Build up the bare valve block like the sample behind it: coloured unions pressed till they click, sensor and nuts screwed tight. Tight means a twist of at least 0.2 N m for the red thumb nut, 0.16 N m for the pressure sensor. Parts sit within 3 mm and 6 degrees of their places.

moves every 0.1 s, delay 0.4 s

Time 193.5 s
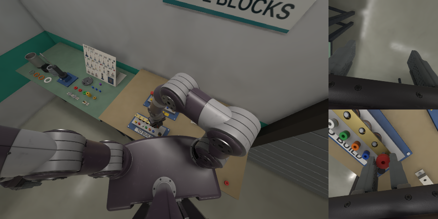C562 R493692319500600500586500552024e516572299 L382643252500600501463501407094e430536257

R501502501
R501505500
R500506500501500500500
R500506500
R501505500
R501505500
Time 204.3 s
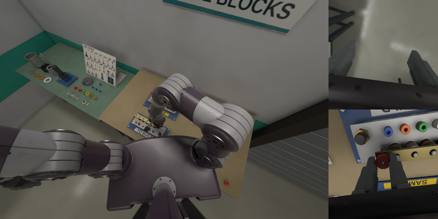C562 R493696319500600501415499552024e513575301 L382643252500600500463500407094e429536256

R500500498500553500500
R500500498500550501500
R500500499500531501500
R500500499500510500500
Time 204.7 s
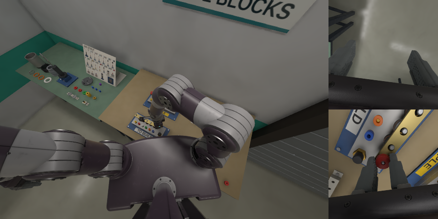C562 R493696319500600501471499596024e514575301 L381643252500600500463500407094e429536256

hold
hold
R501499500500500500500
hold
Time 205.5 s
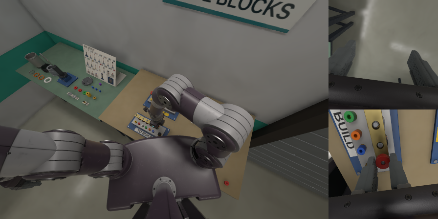C562 R493696319500600500548500588024e514575301 L382643252500600501463500407094e429536256

R500500500500447500500
R501499500500447500500
R501499500500446500500
R501499500500446500500
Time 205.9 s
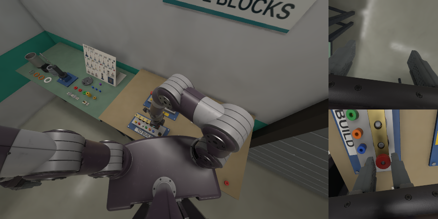C562 R493697319500600500534500594034e514575301 L382643252500600501463500407094e429536256

R501500500499446500500
R501500500499447500500
R501500500500447500500e503502498 Le500500500
R501499500500446500500
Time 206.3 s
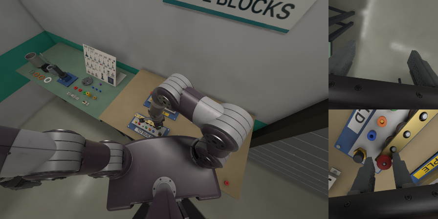C562 R493697319500600501454499589033e513575302 L382643252500600501463501407094e430536257

R501499500500446500500
R501500499500446500500
R501500499500447500500
R501499500500446500500
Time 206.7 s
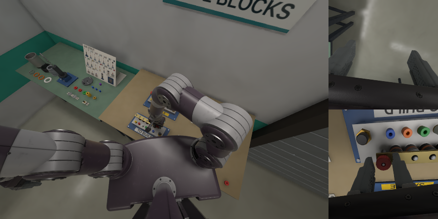C562 R493697319500600500404500527033e514575302 L382643252500600501463500407094e430536256

R501499501500446500500
R501500500500447500500
R501500500500447500500
R501499500500446500500e502501498
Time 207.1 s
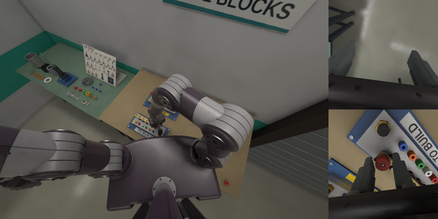C562 R493697319500600500415500447033e514575301 L382643252500600501463501407094e430536257

R501499500500446500500 Le499500500
R501499500500446500500
R501500500500447500500
R501500500500447500500e501502499
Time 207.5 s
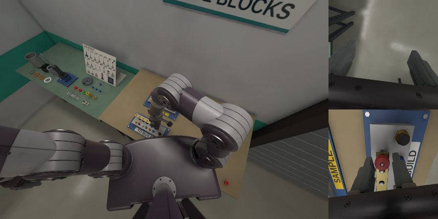C562 R493697319500600500482500402033e513575302 L382643252500600501463501407094e430536257

R501499500500446500500
R501499500500446500500
R501499500500446500500
R501500500500446500500
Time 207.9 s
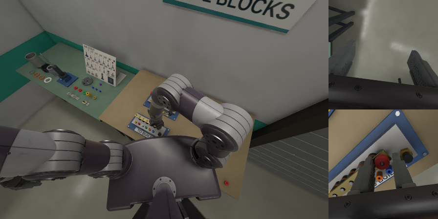C562 R493697319500600500560500420033e513575302 L382643252500600501463501407094e429536257

R501500500500447500500
R501500500500450500500e502501499 Le499499500
R501500500500470500500
R501499500500490500500
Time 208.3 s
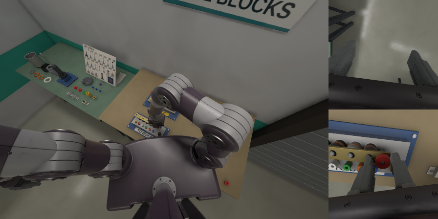C562 R493696319501600500598500481033e513574301 L382643252500600501463500407094e430536257

R501499500
hold
R501500500500505501467
R501500500500524501500
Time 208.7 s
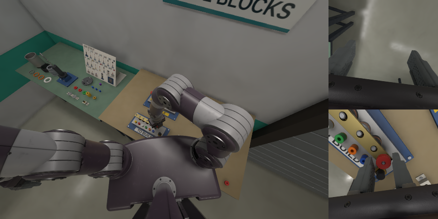C562 R493696319501600501583499555033e514575301 L382643252500600501463500407094e430536257

R500500500500543500500
R501500500500552500500
R501500500500554500500
R501500500500554500500
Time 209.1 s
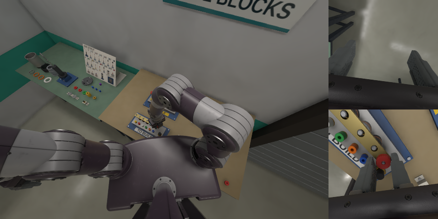C562 R493696319500600501583499556029e514575301 L382643252500600501463501407094e430536257

R501500500500553500500
R502500500500553500500
R502500499500554500500
R502500499500554500500
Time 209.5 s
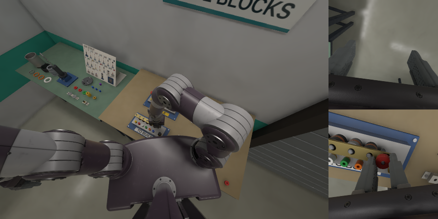C562 R493696319501600501600500494024e514575301 L382643252500600501463501407094e430536257

R502500499500554500500
R502500499500553500500
R503500498500554500500e502501498 Le499499500
R503500498500554500500
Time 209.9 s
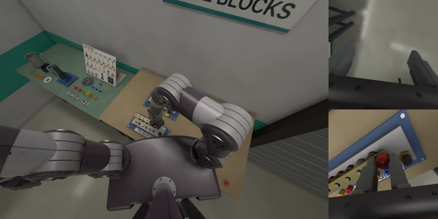C562 R493696319501600500555499416024e514575302 L382643252500600501463501407094e430536256

R503500498500554500500
R502500498500554500500
R502500497500554500500
R502500497500553500500
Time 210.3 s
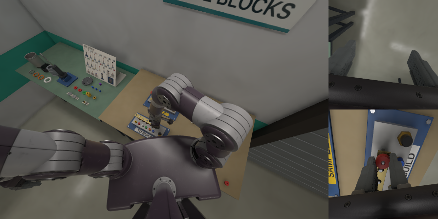C562 R493696319500600499476499403024e514575301 L382643252500600500463500407094e430536256

R502500497499554500500
R502499497499554500500e500501499
R501499497499553500500
R501499497499554500500
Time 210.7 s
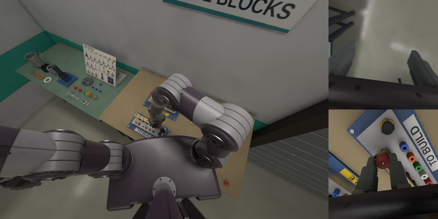C562 R493696319499600500412500453024e514575301 L382643252500600500463500407094e430536256

R501499497500554500500
R500499497500553500500
R500499497499553500500
R500499498500554501500
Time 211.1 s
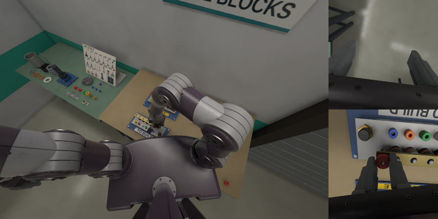C562 R493696319500600500403500523024e514574301 L382643252500600500463500407094e430536256

R500499498500554501500
R500499498500553501500e502501497 Le500499500
R500499498500550501500
R500499499500531501500
